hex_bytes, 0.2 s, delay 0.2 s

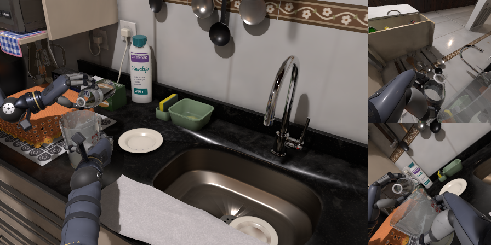R -278 550 809, -68 21 70, 71 0 70, 94, tips 15 -7 124, 21 103 125, 4 100 126, -12 96 121, -28 97 106. L -276 449 908, 81 41 42, -41 91 -9, 55, tips 18 -8 124, 22 -79 125, 3 -78 126, -12 -74 121, -27 -73 109. Camera 635, 1 51 86, 100 -3 0

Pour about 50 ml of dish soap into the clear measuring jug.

8008008008008008002EF8008008008008008008008008008008008008008008007D281A82F7288956DF932800800800800800800800800800800800800800800800
